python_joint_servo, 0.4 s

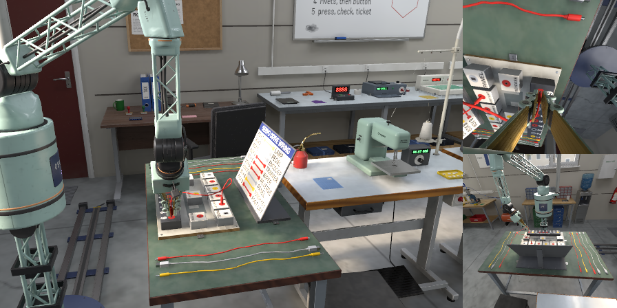R joints 35 60 121 -121 -30 -3, 544 -182 894, 1 50 -86, -100 0 -1, 10. Torso joints 346. Base. Camera 489 -1459 1556, 20 92 -34, 98 -21 0
arm.servo_j([0.604, 1.052, 2.113, -2.120, -0.515, -0.060])
arm.gripper.move(0.010)
torso.move(0.346)
base.move(0.000, 0.000, 0.000)

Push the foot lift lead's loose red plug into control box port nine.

arm.servo_j([0.604, 1.063, 2.108, -2.111, -0.511, -0.070])
arm.gripper.move(0.000)
